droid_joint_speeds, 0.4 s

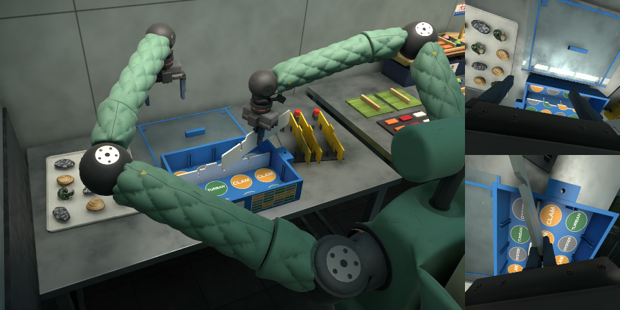R joints 122 14 -106 106 -62 76 -33, 630 143 153, 0 0 -100, -90 -44 0, 5. L joints 116 51 -99 86 105 -102 35, 833 394 253, 0 0 -100, 0 -100 0, 110. Torso joints 468. Base. Camera -316 689 929, 71 -34 -61, -41 -91 4

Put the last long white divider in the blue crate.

[0.10, -0.32, -0.05, -0.04, 0.12, -0.18, 0.89, 1.00, 0.00, 0.00, 0.00, 0.00, 0.00, 0.00, 0.00, 0.00, 0.002, 0.000, 0.000, 0.000]
